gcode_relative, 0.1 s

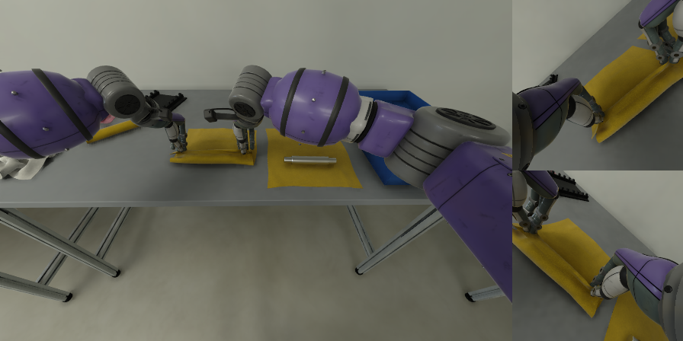R 610 39 899, -4 -1 -100, 98 18 -4, 0, tips 15 38 126, 22 50 126, 4 50 126, -13 47 121. L 612 221 899, -5 1 -100, -98 17 5, 0, tips 15 -45 124, 21 -51 126, 6 -46 125, -13 -47 122. Base. Head 0 46. Camera 187 0 1239, 70 0 -72, 0 -100 0

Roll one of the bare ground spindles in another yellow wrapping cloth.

T1 G91 G1 X2.4 Y0.3 Z-4.2 A0.2 B0.7 C0.0 S0.0
T2 G91 G1 X2.6 Y0.0 Z-4.2 A0.5 B0.8 C0.2 S0.0
